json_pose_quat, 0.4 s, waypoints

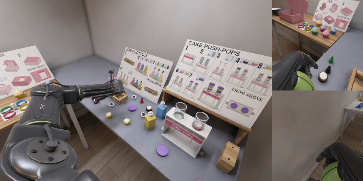R 519 -452 1048, 57 20 -80, 32 -95 0, 26, tips 15 18 124, 15 75 126, 6 43 74, -10 40 66, -21 39 59. L 419 658 889, 41 54 -74, 79 -61 0, 40, tips 15 -9 125, 15 -84 125, 6 -43 74, -10 -40 66, -21 -39 60. Base. Head 42 38. Camera 86 58 1414, 59 53 -61, 67 -75 0
{"right": {"position": [0.519, -0.452, 1.048], "rotation": [0.053, -0.935, -0.152, -0.315], "gripper": 0.026, "thumb": [0.015, 0.018, 0.124], "index": [0.015, 0.075, 0.126], "middle": [0.006, 0.043, 0.074], "ring": [-0.010, 0.040, 0.066], "little": [-0.021, 0.039, 0.059]}, "left": {"position": [0.419, 0.658, 0.889], "rotation": [0.162, -0.837, -0.413, -0.322], "gripper": 0.040, "thumb": [0.015, -0.009, 0.125], "index": [0.015, -0.084, 0.125], "middle": [0.006, -0.043, 0.074], "ring": [-0.010, -0.040, 0.066], "little": [-0.021, -0.039, 0.060]}, "base": [0.000, 0.000, 0.000], "head": [0.730, 0.658]}

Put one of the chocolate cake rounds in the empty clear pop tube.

{"left": {"position": [0.396, 0.684, 0.864], "rotation": [0.184, -0.801, -0.477, -0.312], "index": [0.015, -0.085, 0.125], "middle": [0.006, -0.043, 0.073]}, "head": [0.728, 0.658]}
